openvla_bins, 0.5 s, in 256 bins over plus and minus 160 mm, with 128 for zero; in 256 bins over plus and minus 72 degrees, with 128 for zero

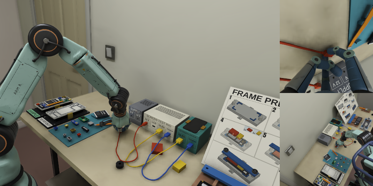R -100 194 992, -5 69 73, 4 -73 69, 20, tips 0 28 100, 13 3 142, -12 3 142. Base. Camera 565, 6 -93 -37

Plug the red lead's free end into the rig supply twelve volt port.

137 108 128 128 137 131 9 128 128 128 128 128 128 128 128 128 128 128 128
